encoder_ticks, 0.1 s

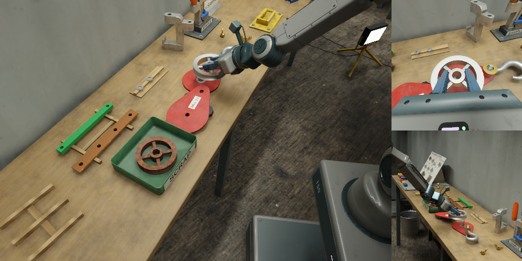R joints 88 39 49 121 16 -24 134, 495 -419 98, 69 -45 -57, -54 -84 0, 36. Torso joints 464. Camera 465 313 639, 7 -63 -77, -99 -12 1
3053,2496,2610,3426,2230,1778,3574,36,464

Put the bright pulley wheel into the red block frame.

3002,2532,2578,3363,2246,1783,3552,0,465
